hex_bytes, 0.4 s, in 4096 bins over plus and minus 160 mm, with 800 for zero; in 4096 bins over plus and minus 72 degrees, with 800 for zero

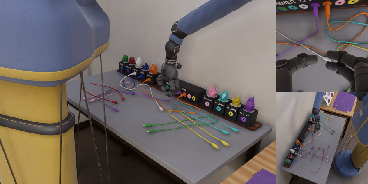R 170 635 1422, -5 99 10, 58 11 -81, 18, tips 0 -21 158, 15 19 160, -15 20 160. Base. Camera 723, 1 41 91, 100 -2 0

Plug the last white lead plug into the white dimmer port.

70D8878367B57AB44FE20800800800800800800800800800800800800
